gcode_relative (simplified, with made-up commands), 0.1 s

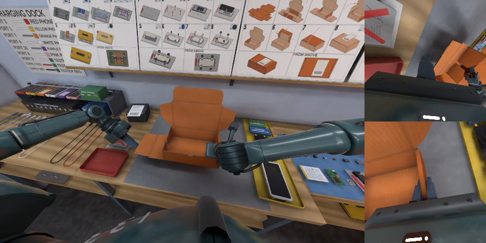R 438 -74 101, 66 -1 -75, 0 -100 0, 9. L 431 297 57, -2 -64 -77, 22 -75 62, 0. Base. Camera 113 15 509, 75 14 -65, 18 -98 0

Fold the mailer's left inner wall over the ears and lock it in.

T1 G91 G1 X1.1 Y-1.3 Z-5.9 A0.0 B0.0 C0.0 S0.0
T2 G91 G1 X2.4 Y-10.8 Z-4.8 A0.0 B-0.3 C-0.2 S0.5
